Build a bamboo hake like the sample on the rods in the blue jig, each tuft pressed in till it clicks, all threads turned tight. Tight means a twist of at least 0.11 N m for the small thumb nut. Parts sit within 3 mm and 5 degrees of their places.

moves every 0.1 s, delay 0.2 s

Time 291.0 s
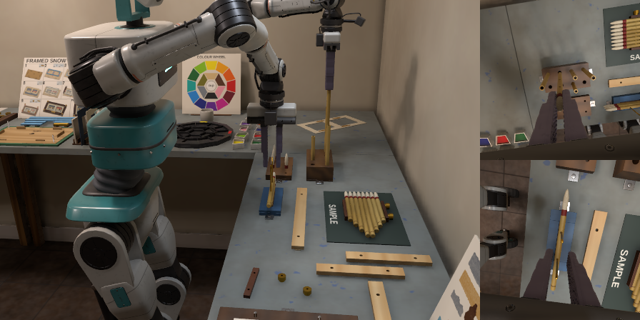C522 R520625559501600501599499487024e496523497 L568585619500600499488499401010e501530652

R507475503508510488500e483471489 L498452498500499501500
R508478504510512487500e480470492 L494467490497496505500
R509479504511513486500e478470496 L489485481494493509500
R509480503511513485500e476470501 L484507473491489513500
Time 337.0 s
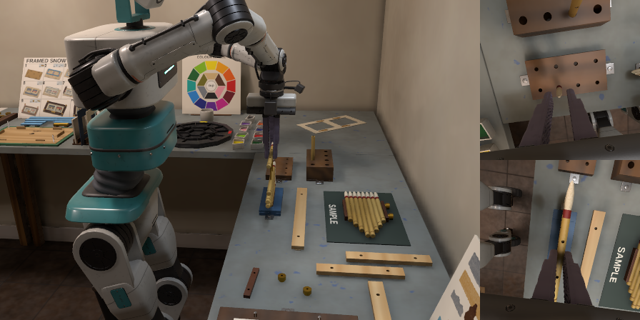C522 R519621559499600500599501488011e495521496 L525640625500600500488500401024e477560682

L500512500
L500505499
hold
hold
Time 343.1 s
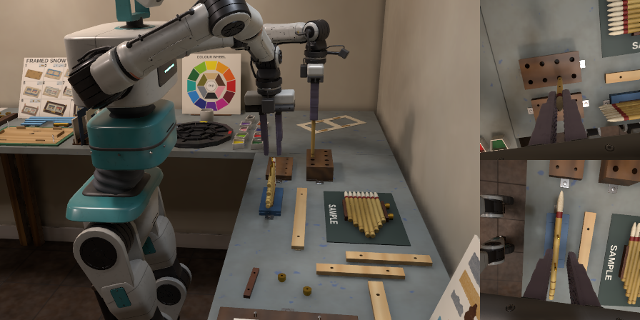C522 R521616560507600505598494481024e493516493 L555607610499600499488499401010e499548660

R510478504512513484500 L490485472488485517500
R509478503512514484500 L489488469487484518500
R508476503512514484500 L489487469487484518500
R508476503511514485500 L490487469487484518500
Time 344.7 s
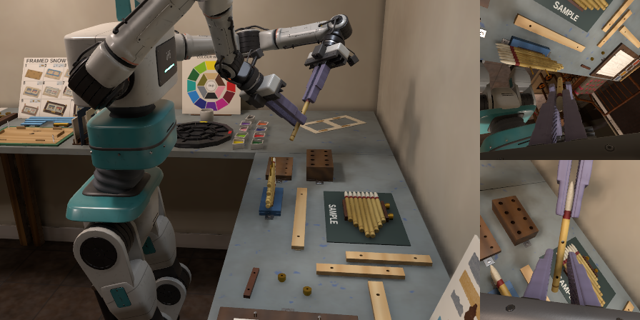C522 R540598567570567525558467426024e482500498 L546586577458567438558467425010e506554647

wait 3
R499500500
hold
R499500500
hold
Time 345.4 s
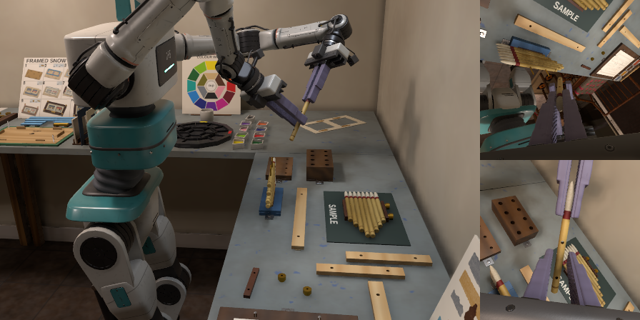C522 R540598567570567525558467426024e482500498 L546586577459567438558467425010e506554647

hold
R500500500500501500476
hold
hold
hold
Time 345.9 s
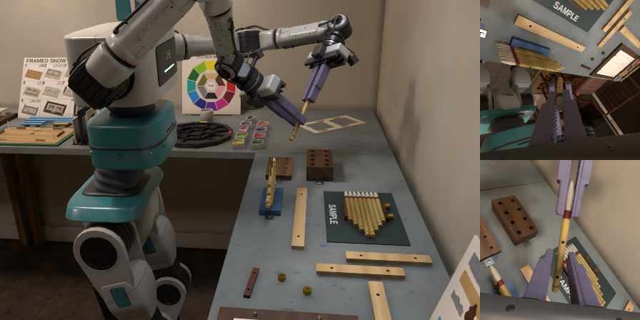C522 R540598567570567525558467425024e482500498 L546586577459567438558467425010e506554647

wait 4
L500500500500500500514
hold
hold
hold
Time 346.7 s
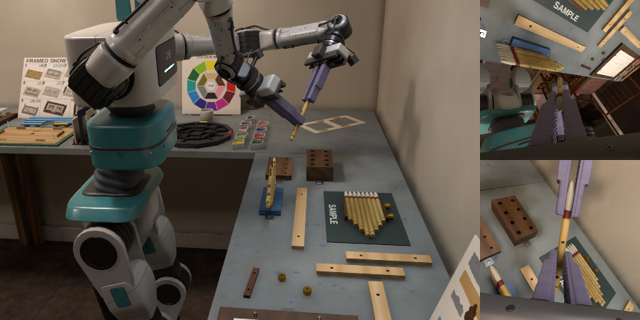C522 R540598567570567524558467425011e482500498 L546586577458567438558467425010e506554647

hold
hold
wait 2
R498503497 L504494505
R496506495500499500500 L507489512500500499500
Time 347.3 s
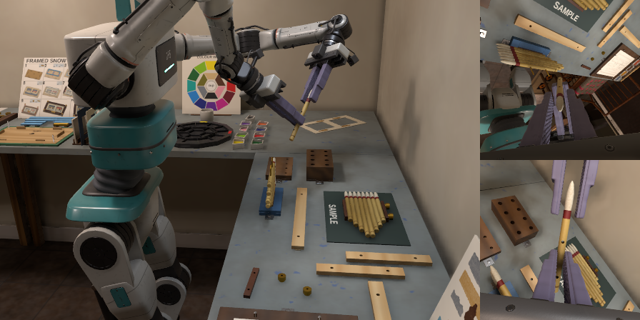C522 R540598567570567525558467425011e482500498 L546586577459567438558467425024e506554647

R492510492498498502500 L505488520502503496500
R489514491496496505500e497497498 L500491528505506493500
R487515492493492510500e493493499 L489501532509511488500
R486514495490489513500e494493497 L480512533512515484500
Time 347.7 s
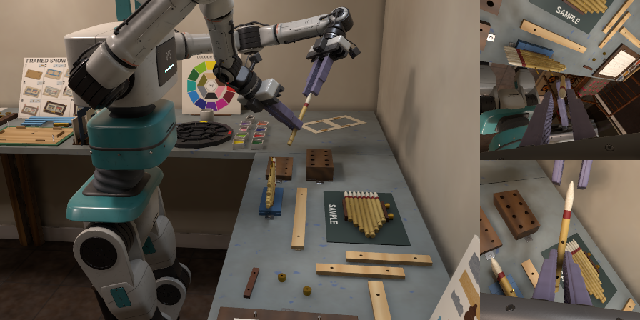C522 R537602564568569525560467427011e483501496 L548582584459570441554466423024e506551647

R486512497489487515500e497496497 L477517532513515482500
R487511498489487516500e503504493 L477517531513515482500
R486510499489486516500e512516485 L477517532513516482500
R484511498488485517500e518524485 L477517532514517482500
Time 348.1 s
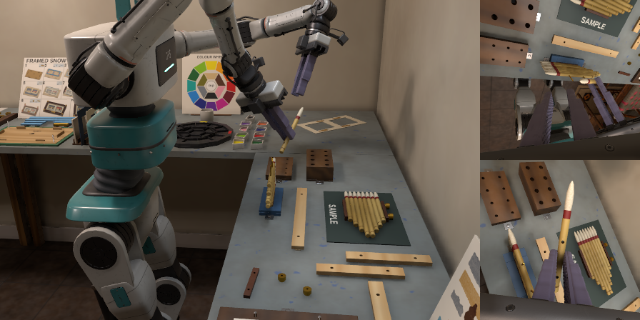C522 R532607562549584523577470444011e481498495 L539587598469588464529472408024e500549659

R484511497487485518500 L477516531514516483500
R483511498487485518500 L478514530513516484500
R484511498489485517500 L483511524510513487500
R486512497490486515500 L488508515507508491500
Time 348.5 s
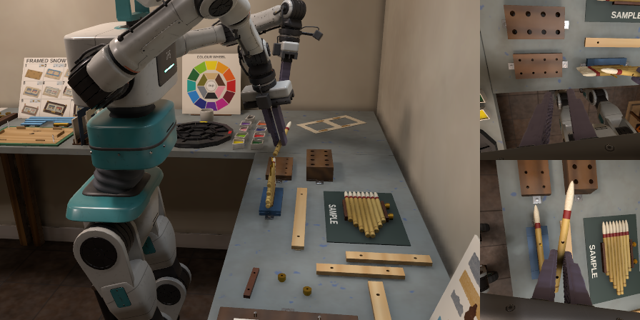C522 R525612561521597513593484467011e487507491 L529594611489599490499490401024e490548672

R490513497492490511500 L494504507504504496500
R494514498495494506500
R497513499498497503500
R499510499499499501500 L499500500
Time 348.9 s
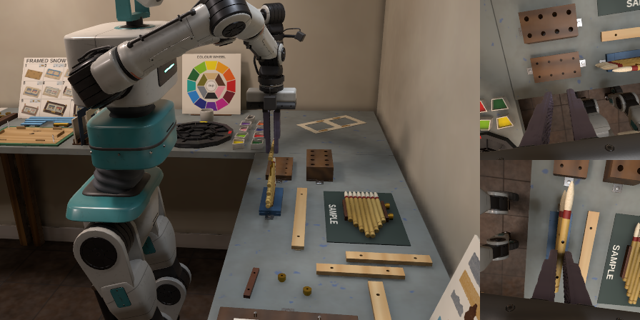C522 R520617559500600501599500485011e494517495 L524597617501600500488500401024e483548678

hold
R500501500 L500500500
hold
hold
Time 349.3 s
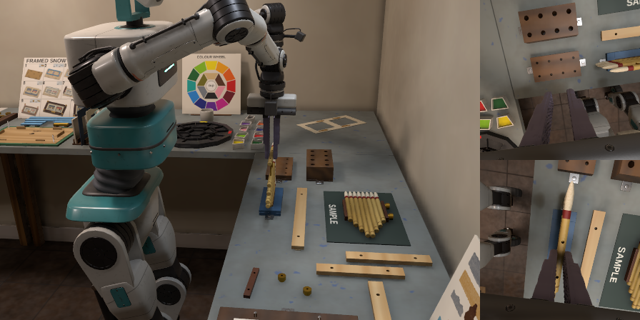C522 R519621559499600499599501487011e495520497 L524597617500600500488500401024e483548678

R501501500
R501503500
R500505500
R500506500
R500508500
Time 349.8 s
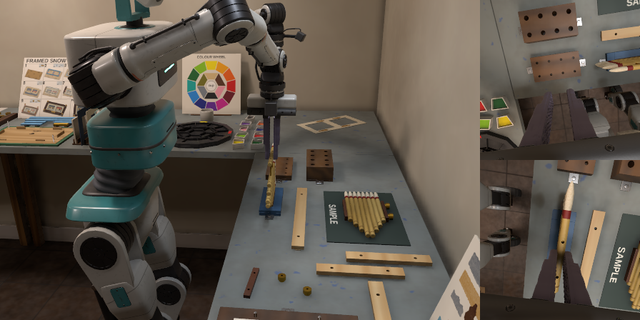C522 R519621559499600499599501487011e495521497 L524597617500600500488500401024e484548678

R500509500
R500508500
R500506500
R500504500
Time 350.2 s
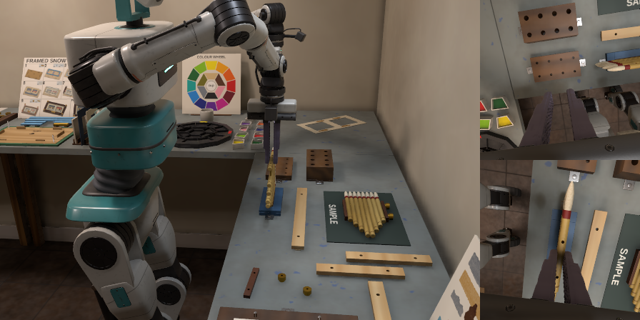C522 R519625559499600499599501487011e496522497 L524597617500600500488500401024e484548678

hold
hold
hold
R500504500
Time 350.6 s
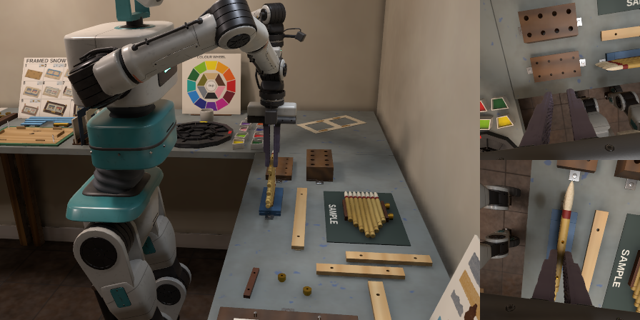C522 R519627559499600499599501487011e496523498 L524597617500600500488500401024e484548678

R500508500
R500509500
R500508500
hold
hold
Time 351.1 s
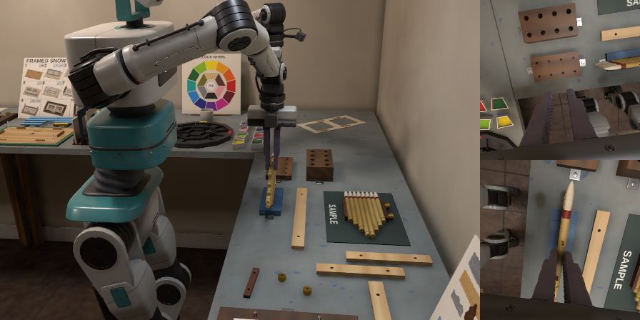C522 R519629559499600499599501487011e497525498 L524597617500600500488500401024e484548678

hold
hold
R500500500500500500513
hold
hold
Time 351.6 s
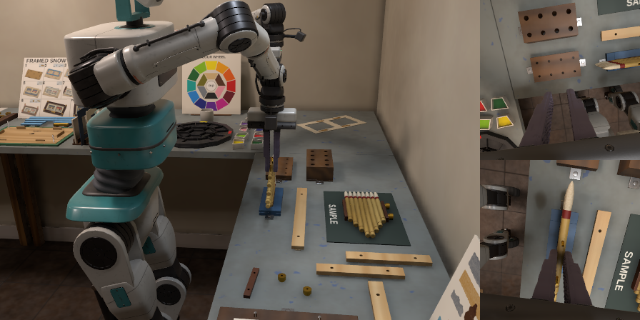C522 R519630559499600499599501487011e497526498 L524597617500600500488500401024e484548678

hold
hold
hold
R500496500500500500510
R500490500
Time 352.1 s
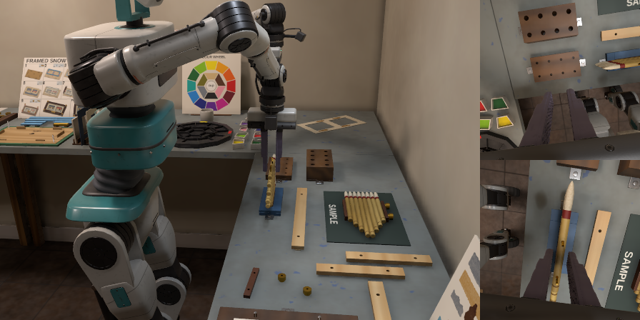C522 R519631559499600499599501487024e497526498 L524597617500600500488500401024e484548678

R500482499
R499477496
R497481485
R494490473500501500500e491486477
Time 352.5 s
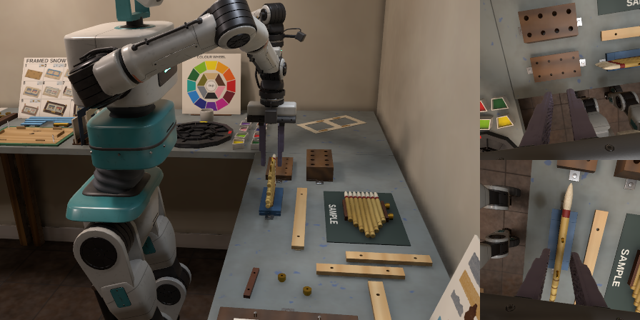C522 R519625559499600500599501487034e496523497 L524597617500600500488500401024e484548678

R492500460500502500500e490488468
R490505451500502500500e488492460
R489508447500502500500e486496458
R488509446e483500456
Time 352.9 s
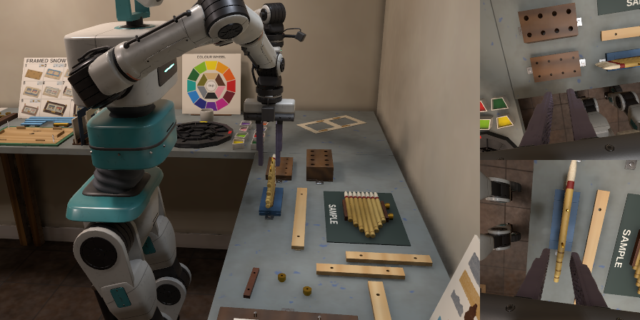C522 R517622545499600500599501485034e493517487 L524597617500600500488500401024e483548678

R488509446500502500500e482511449
R489509447e480524444
R489509447499502501500e475531443
R489509446499502500500e468534446
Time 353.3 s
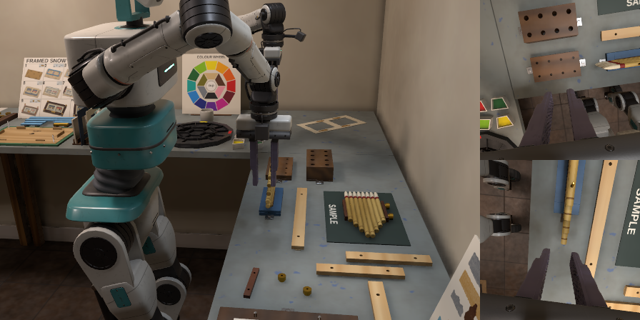C522 R512625521500600501598500482034e486518465 L524597617500600500488500401024e483548678

R488509446499502500500e462532451
R488509446499502500500e459524460
R489509447500502500500e456523466
R489509447500502500500e456524472
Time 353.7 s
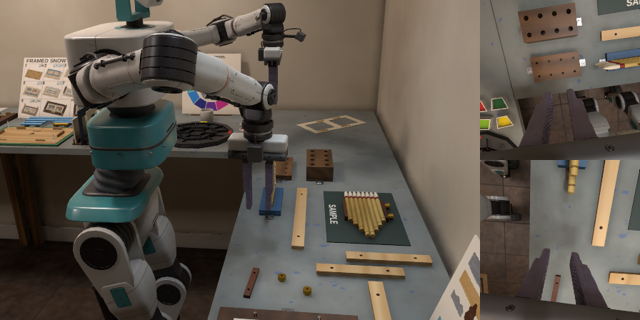C522 R508629497500600500598500480034e472532440 L524597617500600500488500401024e483548678

R489510448499502500500e456520477
R490512452499502500500e462520484
R492519464e475517491
R495524477499501500500
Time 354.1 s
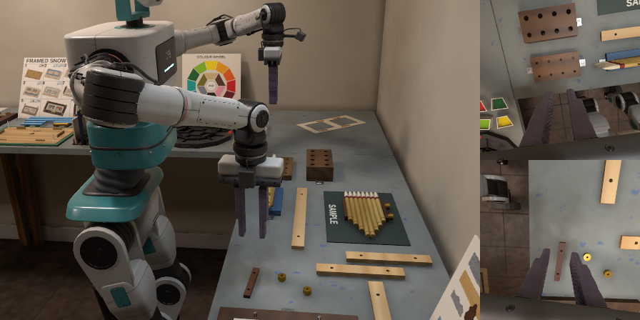C522 R504634473500600501597500477034e453542426 L524597617500600500488500401024e483548678

R498522489
R500517497
R501509500
hold
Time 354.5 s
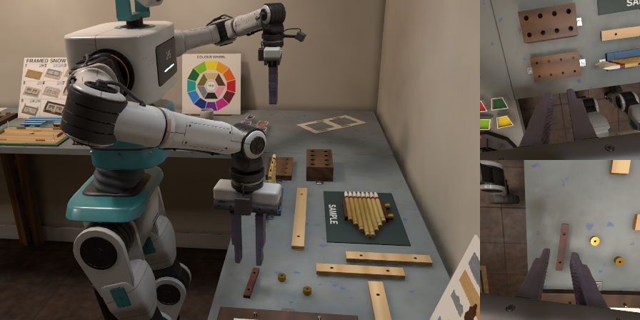C522 R502643464500600500597500476034e445548423 L524597617500600500488500401024e483548678

hold
hold
R500507500
R501514500
R502521500500499500500e507509501
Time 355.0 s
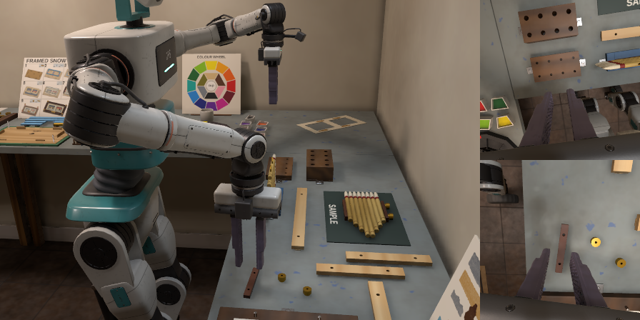C522 R503644464500600500597500476034e446548423 L524597617500600500488500401024e484548678

R502524500e507510501
R501518500501499500500e506508502 Le499497501
R500510500
R500505500
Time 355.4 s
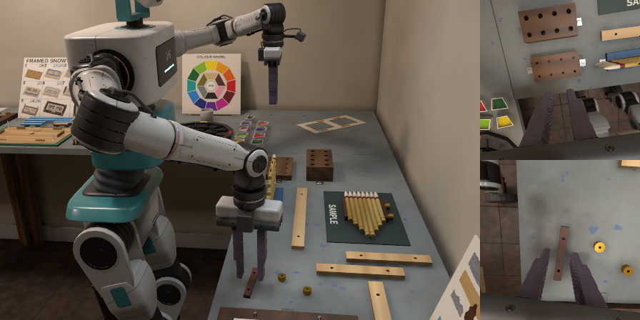C522 R503653464500600500597500477034e449552424 L524597617500600500488500401024e484549678

hold
hold
hold
R500499500500500500466
